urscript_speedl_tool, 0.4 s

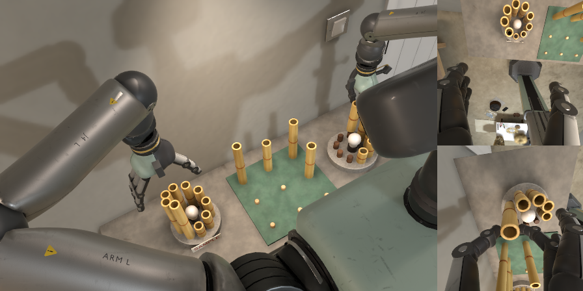R 340 920 852, -1 100 0, 41 1 -91, 25, tips 0 -23 144, 23 78 145, 0 20 146, -23 78 145. L -222 659 423, 0 100 0, 90 0 45, 126, tips 0 76 145, 23 -74 147, 0 -74 147, -23 -74 147. Base. Camera 1953, -12 78 61, 99 15 0

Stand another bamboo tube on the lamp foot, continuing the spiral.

speedl(in_tool([0.001, 0.007, 0.013, 0.00, 0.00, 0.00]), a=5) # right
rq_move(234) # right
set_thumb([0.000, 0.000, 0.000]) # right
set_index([0.000, 0.000, 0.000]) # right
set_middle([0.000, 0.000, 0.000]) # right
set_ring([0.000, 0.000, 0.000]) # right
speedl(in_tool([0.000, 0.000, 0.000, 0.00, 0.00, 0.00]), a=5) # left
rq_move(0) # left
set_thumb([0.000, 0.000, 0.000]) # left
set_index([0.000, 0.000, 0.000]) # left
set_middle([0.000, 0.000, 0.000]) # left
set_ring([0.000, 0.000, 0.000]) # left
set_base([0.000, 0.000, 0.000])
